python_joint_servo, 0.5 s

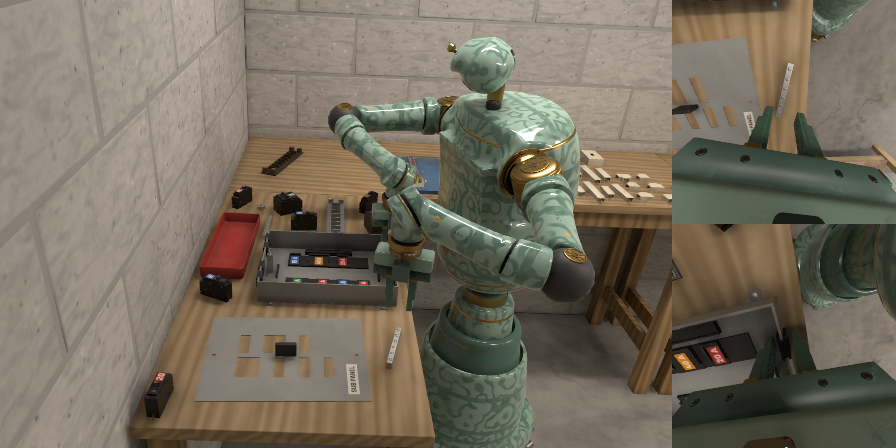R joints 98 9 -102 119 -125 96 4, 311 10 908, -1 -1 -100, -98 22 0, 24. L joints 75 73 -60 120 132 -124 -30, 406 352 988, 0 -1 -100, -88 47 0, 31. Torso joints 301. Base. Camera 759 1235 1661, -21 -86 -47, -98 21 4
right.servo_j([1.714, 0.155, -1.781, 2.084, -2.181, 1.679, 0.078])
right.gripper.move(0.024)
left.servo_j([1.314, 1.279, -1.045, 2.097, 2.299, -2.163, -0.516])
left.gripper.move(0.031)
torso.move(0.301)
base.move(0.000, 0.000, 0.000)

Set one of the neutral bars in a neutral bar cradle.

right.servo_j([1.809, 0.175, -1.689, 2.103, -2.076, 1.742, 0.032])
left.servo_j([1.210, 1.278, -1.044, 2.097, 2.159, -2.050, -0.590])
